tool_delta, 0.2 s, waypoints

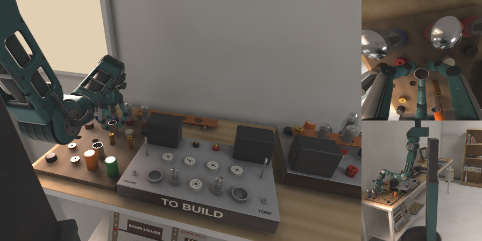R -244 441 686, 0 100 0, 61 0 -79, 28, tips 0 -22 153, 19 11 153, -20 11 153. Base. Camera 497, 1 52 85, 100 -2 0

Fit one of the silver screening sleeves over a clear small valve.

R500500501500500500484t500505498i493496496m506497497 B500500500
